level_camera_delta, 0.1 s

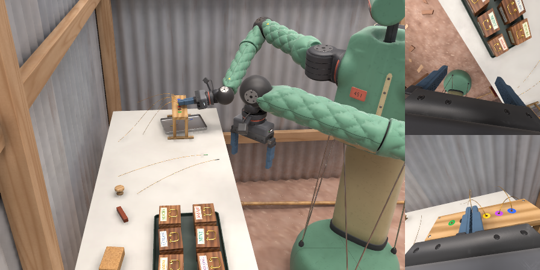R -99 804 1753, -99 14 -8, -8 1 100, 2. L 146 648 1033, 0 100 0, -76 0 65, 110. Camera 1740, 0 49 87, 100 0 0

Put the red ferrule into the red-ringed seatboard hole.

R501506500500500500502 L500500500500500500500
